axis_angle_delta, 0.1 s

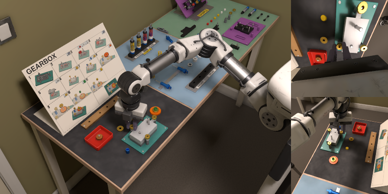R 599 383 59, 0 0 -100, -86 -51 0, 18. Camera -7 815 952, 55 -45 -70, -64 -77 0

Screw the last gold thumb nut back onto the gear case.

position: 0.1 0.0 0.1; rotation: -0.03 -0.04 1.00 9.5; gripper: 3.3
